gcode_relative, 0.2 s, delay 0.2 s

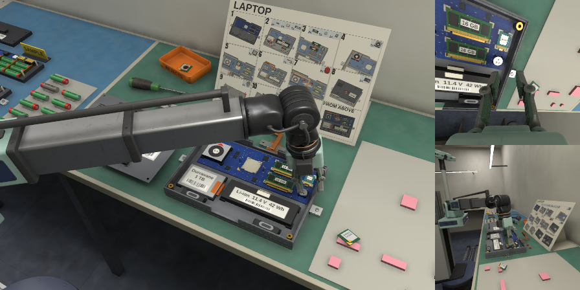R 508 -735 68, 6 -19 -98, 33 -92 20, 31. Base. Camera -59 -847 820, 58 35 -74, 46 -88 -6

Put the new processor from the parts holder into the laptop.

G91 G1 X-8.9 Y-26.0 Z-2.1 A1.3 B-2.7 C-9.9 S31.1
